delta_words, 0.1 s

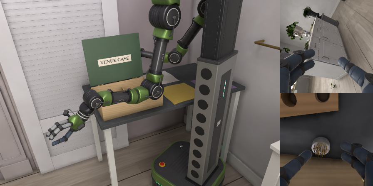R -112 666 1472, 13 96 -23, 80 3 60, 55, tips 0 -37 146, 12 35 147, -12 36 147. L -389 570 693, -68 21 -70, -8 93 36, 44, tips 0 31 146, 12 -30 147, -12 -30 147. Base. Camera 715, -2 46 89, 100 4 0

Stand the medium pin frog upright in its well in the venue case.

R left 8 down 14 near 13 tipaway 0 open 1t500499499i500500500m500500500 L right 0 tipaway 0 open 1t500500500i500499500m500499500 B500500500
